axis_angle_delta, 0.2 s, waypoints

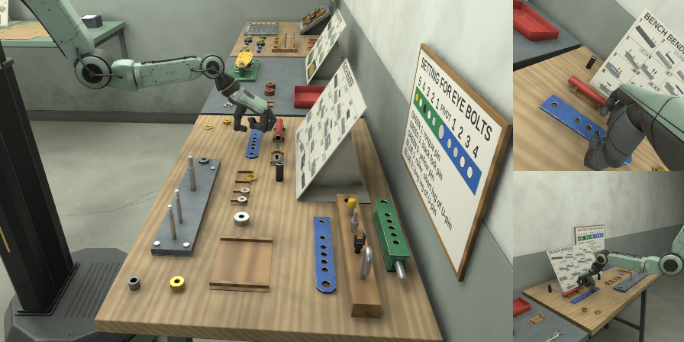R 698 86 33, 0 1 -100, 100 -6 0, 29, tips 22 23 129, 22 89 130, 8 52 89, -14 48 80. Base. Camera 741 -1181 626, -3 86 -50, 100 2 -1

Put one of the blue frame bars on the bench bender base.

position: 0.0 0.0 -1.2; rotation: -0.63 -0.52 -0.58 0.6; gripper: 2.9; thumb: 0.0 0.0 0.0; ring: 0.0 0.0 0.0
base: 0.0 0.0 0.0
